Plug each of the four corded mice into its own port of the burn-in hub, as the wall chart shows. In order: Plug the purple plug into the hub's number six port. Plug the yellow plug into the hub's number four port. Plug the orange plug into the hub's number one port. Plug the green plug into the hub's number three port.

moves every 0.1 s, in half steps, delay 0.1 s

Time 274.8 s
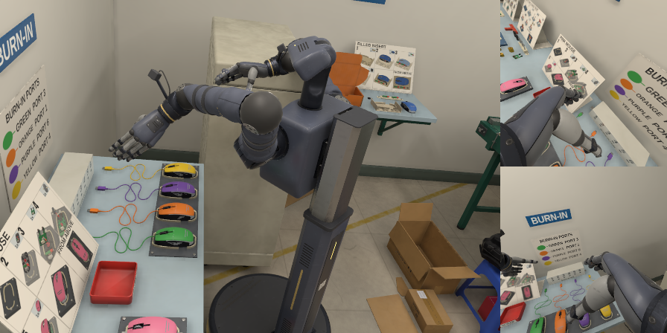C532 R506637592451564441415480549096t515488623i521606624m504606625r487607622l472604602e572625684 L433657524437566541534476591096t515512623i521394624m504394625r487393622l472396602e520599469

hold
Rm500498500
Ri498500500m500481499r500489501l500498501
Ri496500500m500456485r500458494l502476507
Ri495500500m502445462r502437467l506446496
Rm502458456r503449447l507439468
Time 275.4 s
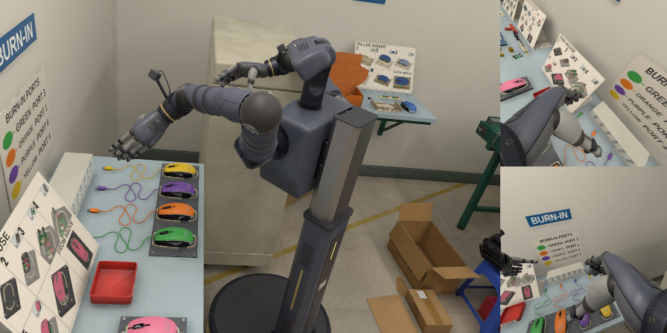C532 R506637592451564441415480549081t515488623i517606624m504562610r488563614l474578609e572625684 L433657524437566541534476591096t515512623i521394624m504394625r487393622l472396602e520599469

Ri498500500m502482468r502476456l505461455
Rr501496479l501489465
Rm500499494l500501483
Rm500500496r500500498
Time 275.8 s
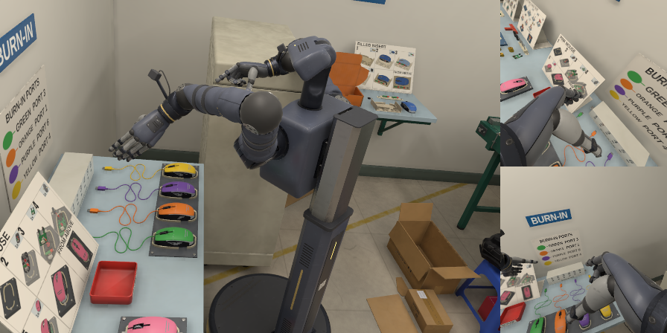C532 R506637592451564441415480549072t515488623i516605624m506544577r490539570l478539562e572625684 L433657524437566541534476591096t515512623i521394624m504394625r487393622l472396602e520599469

R500496500r500501496l501500497 L500496500
R500484500e500484500 L500484500e500484500
R500470500r500500498e500468500 L500468500e500468500
R502456499r500500499e500458500 L500456500e500458500
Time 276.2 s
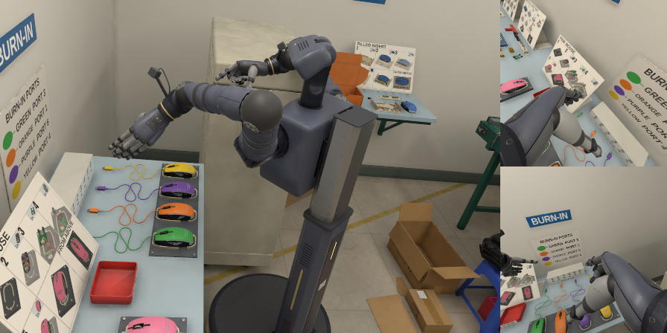C532 R505633592451564441415480549072t515488623i516605624m506544575r490540567l479539560e573621684 L433653524437566541534476591096t515512623i521394624m504394625r487393622l472396602e520595469

R503448500e502454499 L502448499e504458499
R500448500e502454499 L502448499e504456499
R500456500e500456500 L500456500e500456500
R500458500e500458500 L500460500e498458501
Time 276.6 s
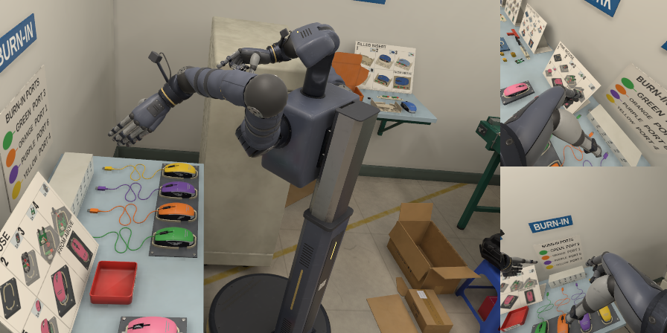C532 R506622592451564441415480549072t515488623i516605624m506544575r490540566l479539560e573611684 L433642524437566541534476591096t515512623i521394624m504394625r487393622l472396602e521586469

R500460500e500460500 L500462500e500458500
R500460500e500460500 L501460502e500458500
R500460500e500460500 L501458502e500458500
R500460500e500460500 L500458500e500460500
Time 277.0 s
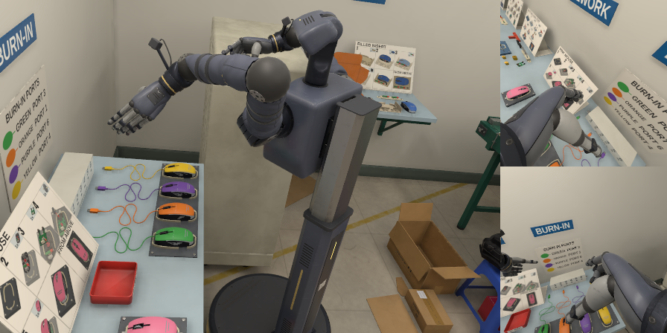C532 R505612592451564441415480549072t515488623i516605624m506544575r490540566l479539560e573602684 L433632524437566541534476591096t515512623i521394624m504394625r487393622l472396602e521577469

R500464500e500462500 L500464500e497460500
R500474500e498466501 L500474500e493462498
Le494478499
hold
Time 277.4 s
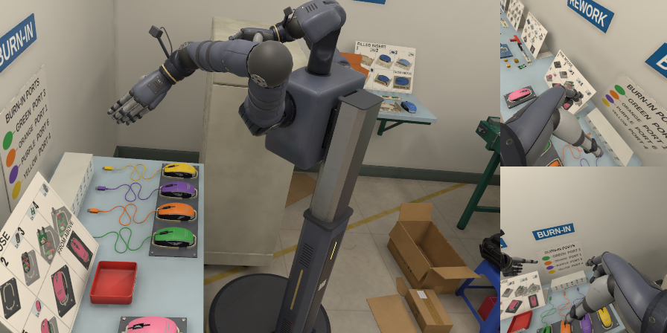C532 R505608591451564441415480549072t515488623i516605624m506544575r490540566l479539560e572596684 L433628524437566541534476591096t515512623i521394624m504394625r487393622l472396602e520570469

hold
hold
hold
hold
B500500504
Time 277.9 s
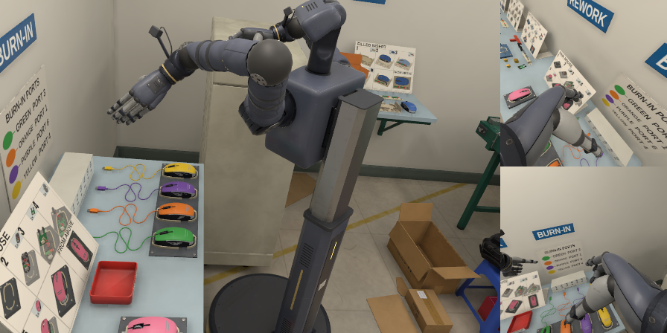C532 R505608592451564441415480549072t515488623i516605624m506544575r490540566l479539560e572596684 L433628524437566541534476591096t515512623i521394624m504394625r487393622l472396602e520570469

B501500510
B502500518
B503500525
L499500498 B503500532
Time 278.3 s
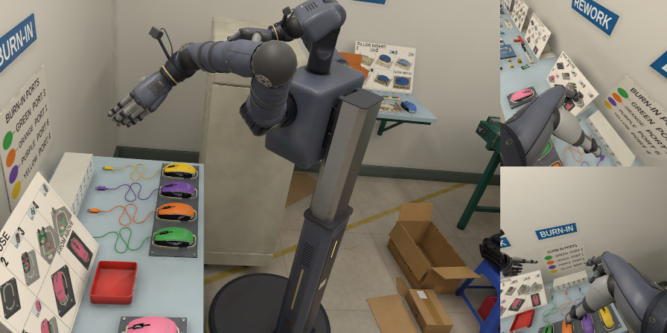C532 R504608589453564439413480545072t515488623i516605624m506544575r490540566l479539560e566596684 L434628518435566538529476593096t515512623i521394624m504394625r487393622l472396602e524570467

L500500497 B504500539
B504500546
B505500552
B506500557
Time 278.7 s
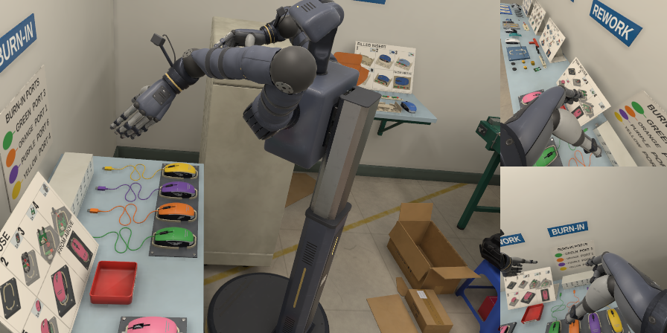C532 R499608580462564433408480533072t515488623i516605624m506544575r490540566l479539560e548596682 L440628500431566529517476596096t515512623i521394624m504394625r487393622l472396602e535570462

R500500497 B506500562
R499500498 L499500498 B506500567
B507501571
B508501575
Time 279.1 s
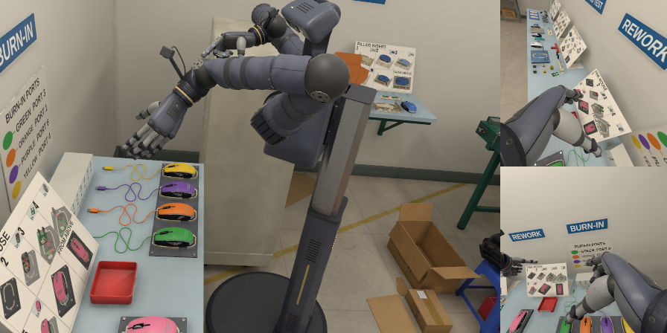C532 R494608563478564427403480512072t515488623i516605624m506544575r490540566l479539560e522596676 L454628473426566512495476597096t515512623i521394624m504394625r487393622l472396602e553570457

L502500499 B508501578
B508501580
B508501582
B508501584
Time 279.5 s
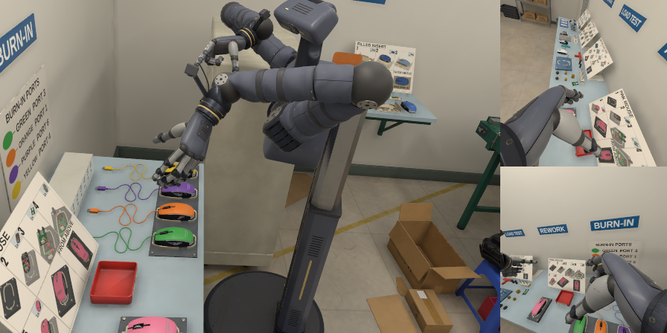C532 R492608545496564423403480488072t515488623i516605624m506544575r490540566l479539560e493596661 L475628447425566494472476593096t515512623i521394624m504394625r487393622l472396602e576570456

B508501585
B508501585
B509501584
B509501583
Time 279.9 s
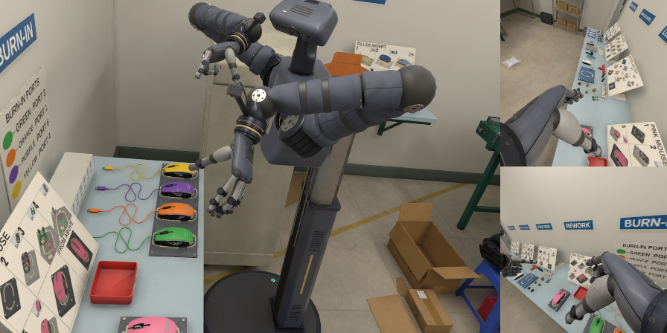C532 R495608528514564424408480467072t515488623i516605624m506544575r490540566l479539560e467596639 L500628429428566478452476584096t515512623i521394624m504394625r487393622l472396602e599570461

B508501581
B507501578
B507501575
B507501571
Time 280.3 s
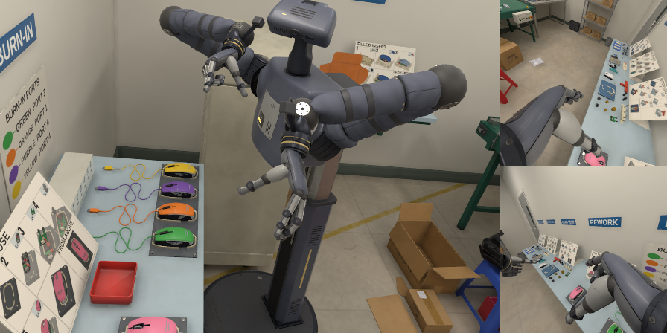C532 R502608512531564430418480446072t515488623i516605624m506544575r490540566l479539560e448596612 L530628417436566462433476570096t515512623i521394624m504394625r487393622l472396602e619570471

B507501567
B506501563
B505501558
B505501552
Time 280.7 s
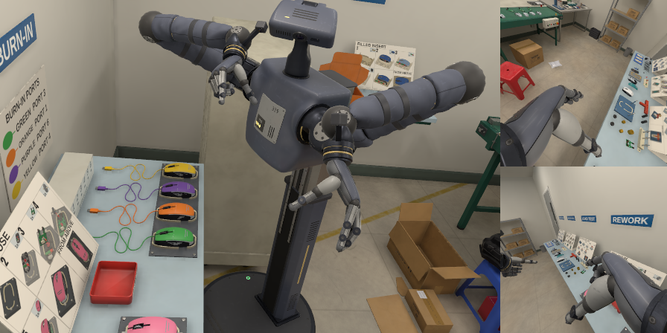C532 R510608499544564437430480431072t515488623i516605624m506544575r490540566l479539560e438596588 L556628412444566450421476556096t515512623i521394624m504394625r487393622l472396602e633570482

L500498503 B505501546
B504501540
L497500500 B503501533
B502501526
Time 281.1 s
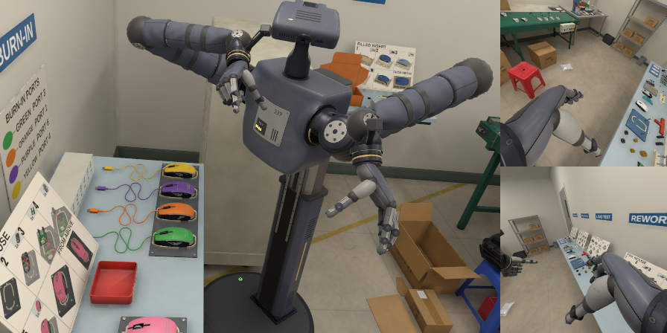C532 R516608493551564443439480423072t515488623i516605624m506544575r490540566l479539560e434596572 L573628412451566443415476546096t515512623i521394624m504394625r487393622l472396602e640570491

B501500519
R500498503 B501500512
L498500501
hold
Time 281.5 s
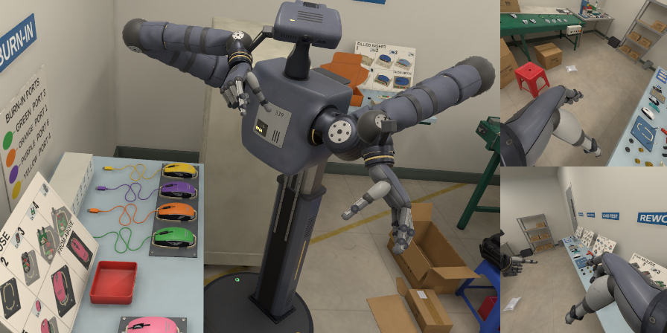C532 R519608491553564445442480421072t515488623i516605624m506544575r490540566l479539560e433596567 L578628412453566441413476543096t515512623i521394624m504394625r487393622l472396602e642570493

hold
R498500501 L498498501
hold
hold
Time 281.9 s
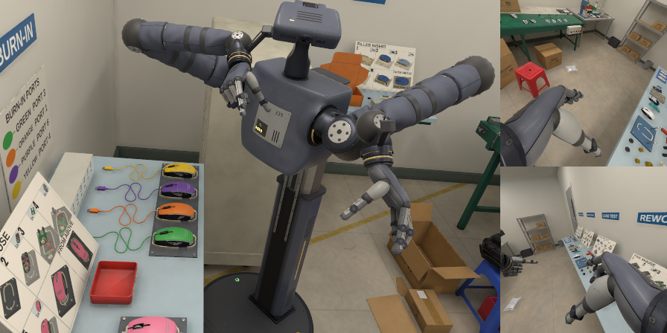C532 R518608491553564445442480421072t515488623i516605624m506544575r490540566l479539560e433596567 L578628412453566442413476543096t515512623i521394624m504394625r487393622l472396602e642570493

hold
hold
R488512497t500508501i500492501
R475526493t500512501i500489501
R460538490500502500500t500512501i500488501
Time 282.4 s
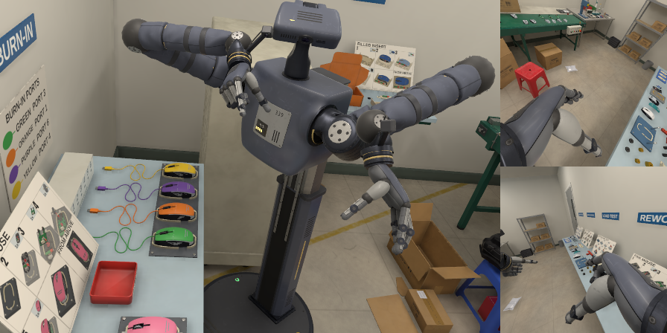C532 R517609491553564445442480421065t515492624i516600625m506544575r490540566l479539560e432599568 L578628412453566442413476543096t515512623i521394624m504394625r487393622l472396602e642570493

R448548487502504499500t500511498i499487492
R429554485503514498500t500511491i500486486
R416558485502524496500t501513483i501488483
R410560487504528495500t500510485i501490490e485546544
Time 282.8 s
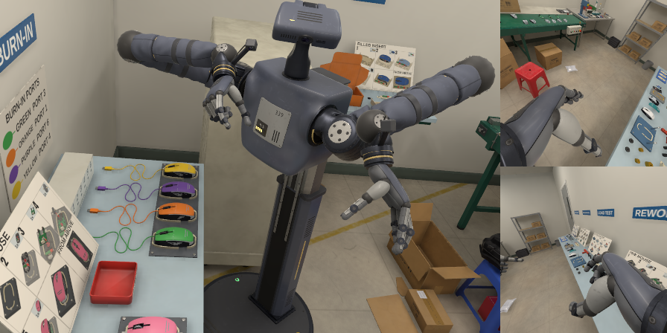C532 R504620487550564442436482425039t516508620i515581615m506544575r490540566l479539560e427611576 L578628412453566442413476543096t515512623i521394624m504394625r487393622l472396602e642570493

R410560492506530495500t500511490i501490496
R409558498506534495500t500505499i500499500l500500499
R408558501506536495500t501512497i502491496m500500497r500500498l500500498
R409558505506536495500t501503499i501497499m500500499r500500499l500500499
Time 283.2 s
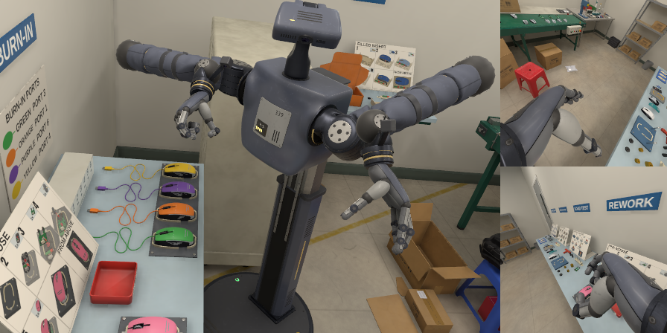C532 R484633486538565434420487441024t516520608i516573608m506544575r490540566l479539560e425620585 L578628412453566442413476543096t515512623i521394624m504394625r487393622l472396602e642570493

R411558511506536495500i500497500l500500501e497528537
R412558518506536495500t500499500m500500502r500500501l500500501e500528537
R414558522506538495500t500501500i500497500m500500501e499526533
R419558528505538494500t501510497i502489496m500500498r500501498l500500498e504524532
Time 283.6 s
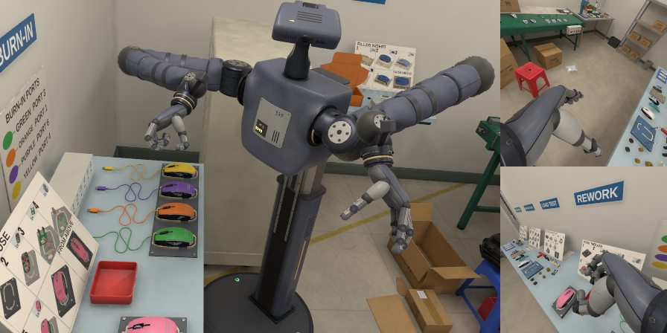C532 R461647489520567429406494467018t517524606i517569607m506544574r490540566l479539560e424626593 L578628412453566441413476543096t515512623i521394624m504394625r487393622l472396602e642570493

R422558533507538492500t500501500i500501500m501500500r500501500l501500500
R423558537508538494500t500498501m500500501r500500501
R427558542506538495500l500500501
R432556546506538495500
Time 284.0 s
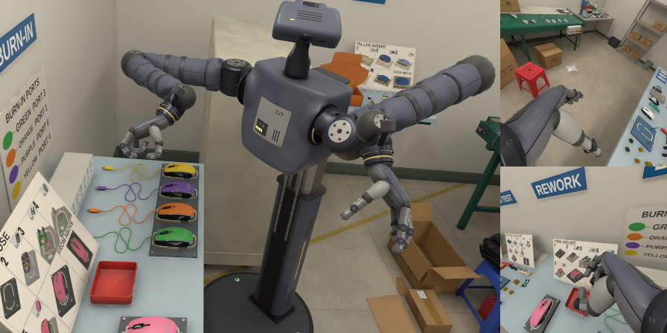C532 R446658496506570429400499491016t517525606i517568607m506544574r490540566l479539559e425632600 L578628412453566442413476543096t515512623i521394624m504394625r487393622l472396602e642570493

R437556549508538494500e505514524
R441556554508538494500e507512522
R446554558506538495500e506514528
R451556561506538495500e506514528
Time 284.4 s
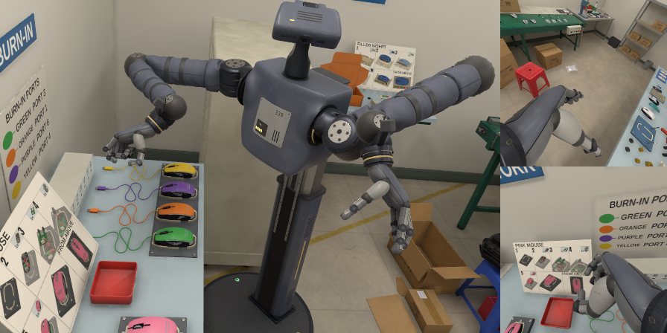C532 R432671507489573433402503519018t517524607i517570607m506544575r490540566l478539560e427635606 L578628412453566442413476543096t515512623i521394624m504394625r487393622l472396602e642570493

R454556566508538494500
R458554568507538492500
R462556570507538492500
R469556573506538495500
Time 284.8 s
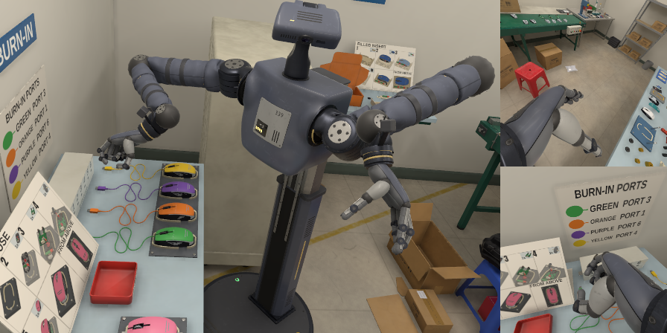C532 R422683522475577442411506546018t517524607i517570607m506544575r490540566l478539560e429639613 L578628412453566442413476543096t515512623i521394624m504394625r487393622l472396602e642570493

R473554575506538495500
R476554575508538494500e508508521
R479554576508538494500e509508518
R480554574508538494500e512518519
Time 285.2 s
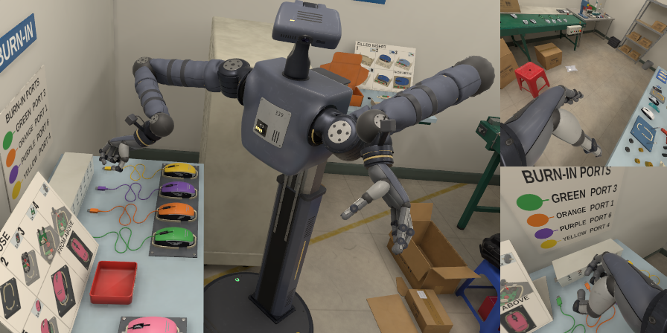C532 R415695539463581455428506569018t517524607i517570607m506544575r490540566l478539560e431641618 L578628412453566441413476543096t515512623i521394624m504394625r487393622l472396602e642570493

R485556574507538492500e520540527
R486558572505538494500e532564533
R489560573506538495500e539572533
R492560570508538494500e540570527
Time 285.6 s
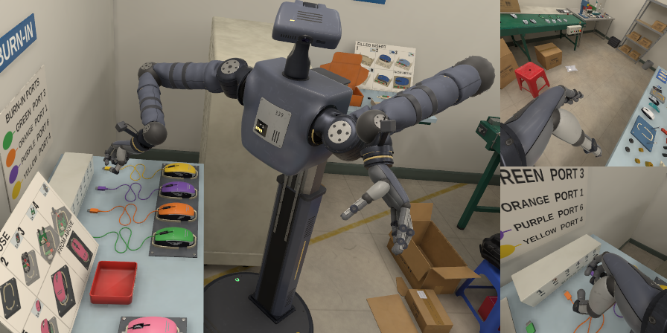C532 R412707555457585470451506587018t517524607i517570607m506544575r490540566l478539560e437653624 L578628412453566442413476543096t515512623i521394624m504394625r487393622l472396602e642570493

R493562568508538494500e542568523
R491566564508538494500e546568518
R491570562506536495500e546562511
R488566551506532495500e537552503
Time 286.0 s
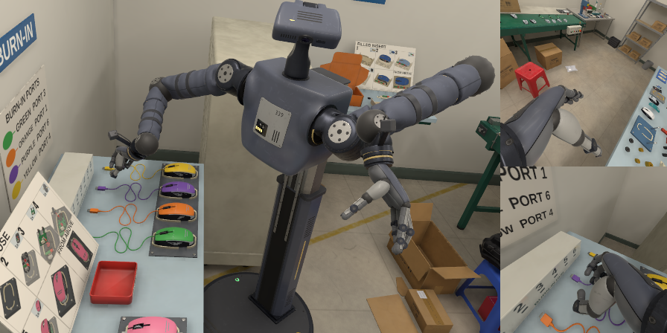C532 R409723572454588489480502598018t517524607i517570607m506544575r490540566l478539560e447667628 L578628412453566441413476543096t515512623i521394624m504394625r487393622l472396602e642570493

R487556537505524496500e526542495
R484542519503514498500
R484530505500506500500
R487518500500502500500
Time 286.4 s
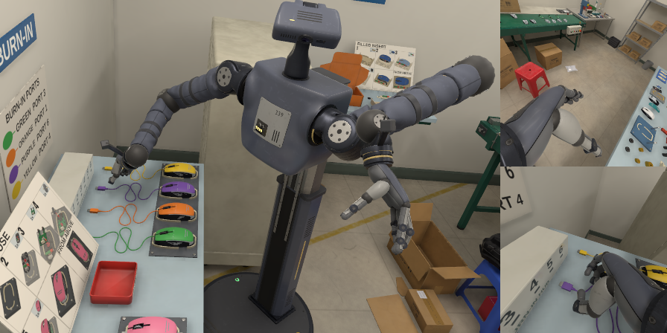C532 R407733577455589497492500600018t517524607i517570607m506544575r490540566l478539560e450673627 L578628412453566442413476543096t515512623i521394624m504394625r487393622l472396602e642570493

R492510499
hold
R500500500
hold
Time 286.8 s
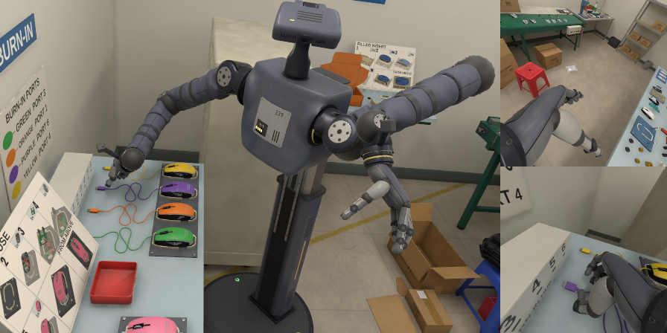C532 R405735577455589497493500600018t517524607i517570607m506544575r490540566l478539560e450674626 L578628412453566442413476543096t515512623i521394624m504394625r487393622l472396602e642570493

hold
R494506499
R489514498
R486524498500498500500
R483530498t500501500
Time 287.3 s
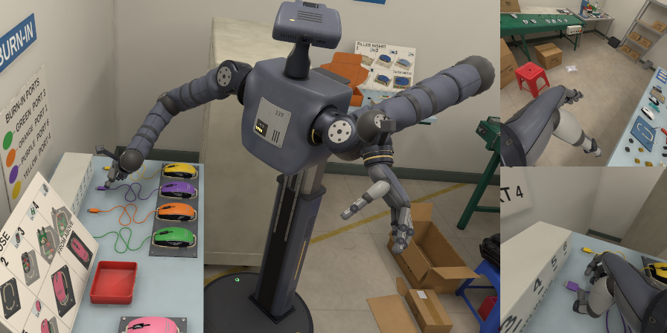C532 R403737577456590497492500600018t517524607i517570607m506544575r490540566l478539560e450675625 L578628412453566442413476543096t515512623i521394624m504394625r487393622l472396602e642570493

R483532498500498500500t500504499i500497499m500500499r500500499
R486530498t500502500i500498501m500500499
R492526499t500504499i500496499l500500499
R497520500t500499500i500500501m500500501l501500500
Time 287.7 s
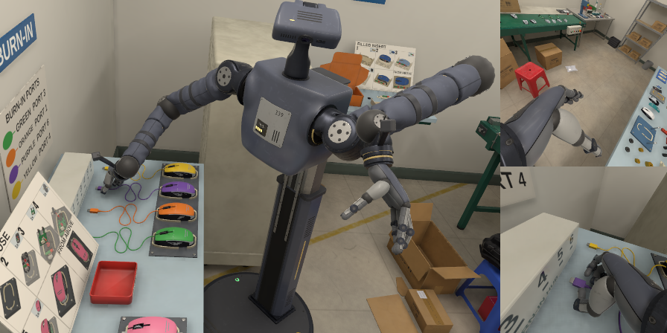C532 R400744576456590496491500600014t517527606i517567608m506544574r490540566l478539559e451677622 L578628412453566442413476543096t515512623i521394624m504394625r487393622l472396602e642570493

R500512500t500499500m500500501e512514499
R501508502r500500501e513514500
Re508508501
hold
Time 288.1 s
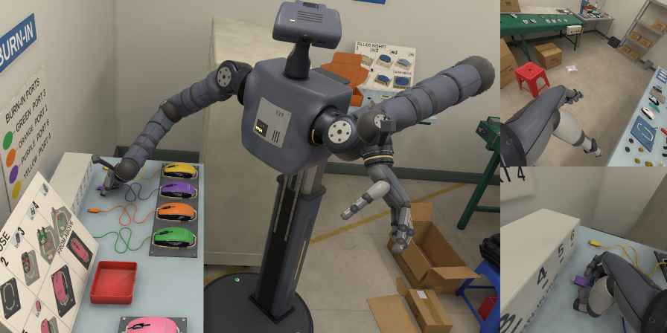C532 R400745576455589496491500600014t517527606i517567608m506544574r490540566l479539560e453680622 L578628412453566442413476543096t515512623i521394624m504394625r487393622l472396602e642570493

R500504500
hold
Rt499499501
Ri499501500
R500502500t500503501i500496500e508508501
Rt500504500
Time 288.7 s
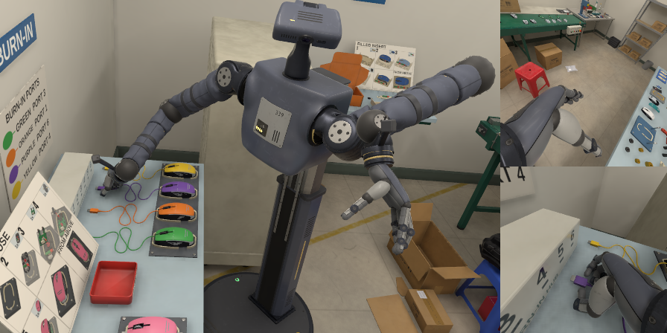C532 R400745576456589496491500600012t517527606i517566608m506544574r490540566l479539560e453680622 L578628412453566442413476543096t515512623i521394624m504394625r487393622l472396602e642570493

Rt500504500i500495500
Rt500503500i501495500
Ri501495500
Rt500502500i501495500
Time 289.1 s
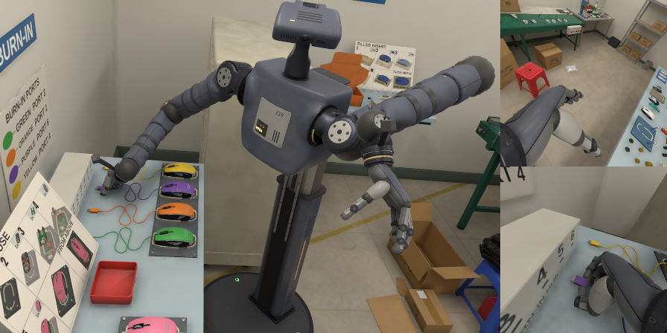C532 R400745576456589496491500600007t518531606i518561608m506544574r490540566l479539560e454681622 L578628412453566442413476543096t515512623i521394624m504394625r487393622l472396602e642570493

Rt500498500i500499500
Rt500501499i500498498m500500499r500500499l500500499
Rt500505498i500495497m500500497r500500497l500500497
Rt500507497i501494497
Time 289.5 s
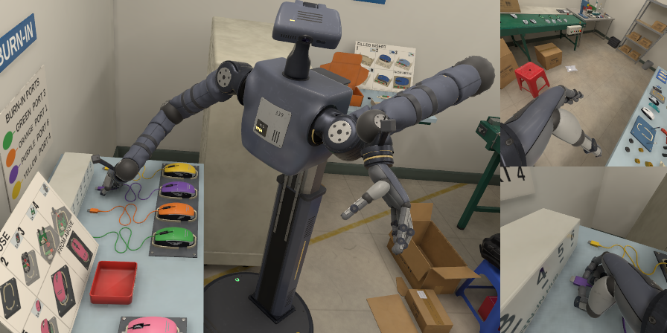C532 R400746576456590496491500600006t518531606i518560607m506544573r490540565l479539558e454681622 L578628412453566442413476543096t515512623i521394624m504394625r487393622l472396602e642570493

Rt500505498i501495498m500500497r500500497
Rt500506497i501493497m500500497r500500497l501500498
Rt500506497i501492497m500500497r500500497l501501498
Rm500500497r500500497l501501498
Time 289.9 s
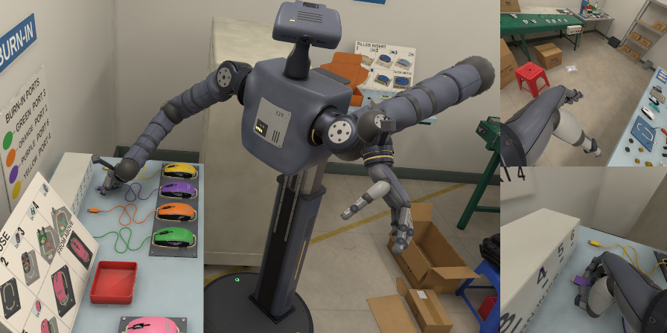C532 R400745576456589496491500600005t518532606i518560608m506544569r490540561l479540555e454681622 L578628412453566442413476543096t515512623i521394624m504394625r487393622l472396602e642570493

Rt500506497m500500497r500500497l500500498
Rt500508496i502490495m500500497l500500498
R501496502t501515492i503485491m500500497r500501498
R504488502t501518490i504482489l500501498e509504508
